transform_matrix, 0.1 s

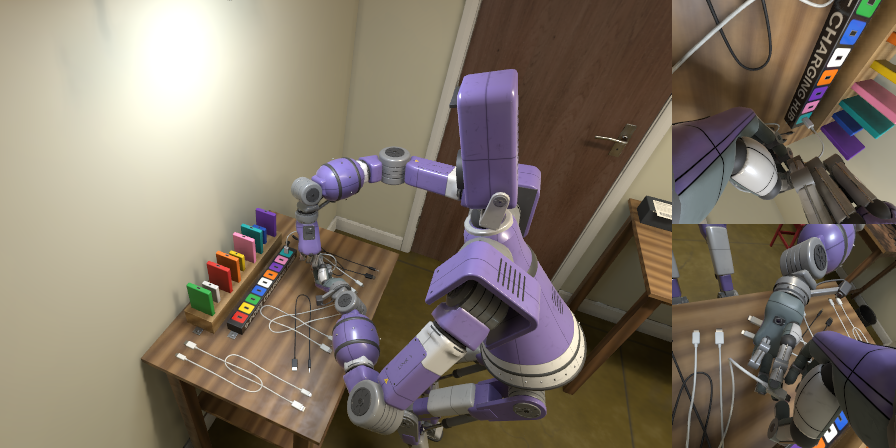R 527 -19 126, 18 -28 -94, -52 79 -33, 13, tips 17 27 107, 17 67 108, 6 43 74, -10 40 66. L 508 -23 123, 62 -68 40, -33 23 91, 1, tips 15 -38 124, 25 -55 126, 6 -54 126, -10 -42 57. Base. Camera 182 803 1049, 24 -71 -66, -92 -38 8
right matrix: -0.834 -0.521 0.181 0.527 -0.552 0.787 -0.276 -0.019 0.001 -0.330 -0.944 0.126; gripper: 0.013; thumb: 0.017 0.027 0.107; index: 0.017 0.067 0.108; middle: 0.006 0.043 0.074; ring: -0.010 0.040 0.066
left matrix: 0.711 -0.334 0.619 0.508 0.699 0.231 -0.677 -0.023 0.083 0.914 0.397 0.123; gripper: 0.001; thumb: 0.015 -0.038 0.124; index: 0.025 -0.055 0.126; middle: 0.006 -0.054 0.126; ring: -0.010 -0.042 0.057
base: 0.000 0.000 0.000

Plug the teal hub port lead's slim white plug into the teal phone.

right matrix: -0.834 -0.521 0.182 0.534 -0.552 0.787 -0.275 -0.018 0.001 -0.330 -0.944 0.144; thumb: 0.017 0.028 0.107; middle: 0.006 0.044 0.074
left matrix: 0.711 -0.331 0.620 0.508 0.698 0.231 -0.677 -0.023 0.081 0.915 0.396 0.123; gripper: 0.000; thumb: 0.017 -0.062 0.115; index: 0.021 -0.043 0.121; middle: 0.005 -0.041 0.119; ring: -0.010 -0.042 0.056
